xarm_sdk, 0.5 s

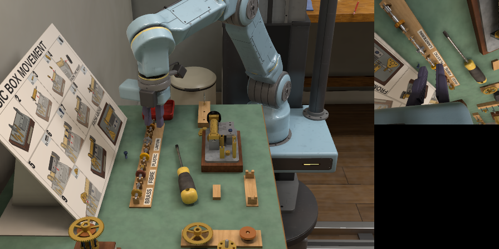R 530 -299 90, -1 0 -100, 32 95 0, 17. Base. Camera 1441 -172 641, -85 -6 -52, -5 100 -4
arm.set_servo_cartesian([530.1, -299.2, 89.5, -179.9, -0.4, 161.3])
arm.set_gripper_position(205)
base.move(0.0, 0.0, 0.0)

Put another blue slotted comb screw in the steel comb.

arm.set_servo_cartesian([535.9, -359.2, 64.6, -179.8, -0.5, 215.3])
